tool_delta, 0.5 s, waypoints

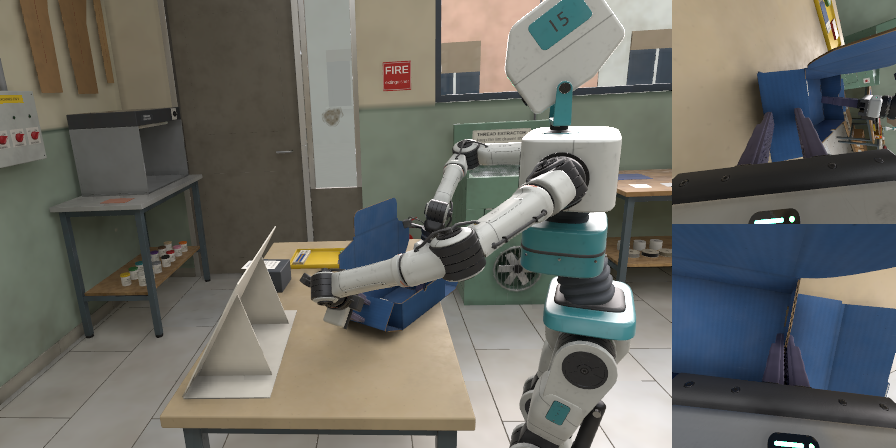R 236 610 1400, -17 98 13, 62 0 79, 3. L 39 559 1152, 33 58 75, 37 -80 46, 35. Base. Camera 1427, -1 27 96, 100 5 0

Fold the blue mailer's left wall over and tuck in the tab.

R500500505500500500497 L499510507497499499499 B500500500
